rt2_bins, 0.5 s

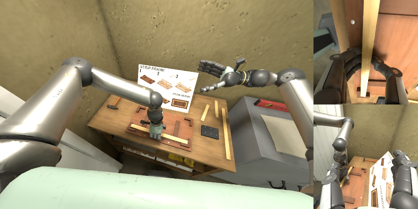R 549 -177 376, 8 99 -7, 98 -6 17, 126, tips 0 -75 145, 23 74 147, 0 74 147, -23 74 147. L 398 20 34, -2 -6 -100, 97 -23 0, 17, tips 0 19 145, 23 -15 146, 0 -15 146, -23 -15 147. Base. Head 5 52. Camera 130 4 679, 62 5 -79, 8 -100 0

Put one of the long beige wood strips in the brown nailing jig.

0 128 128 128 128 128 128 0 128 128 128 128 128 128 128 128 128 128 128 128 126 128 130 127 129 130 252 128 128 128 128 128 128 128 128 128 128 128 128 128 128 128 128 128
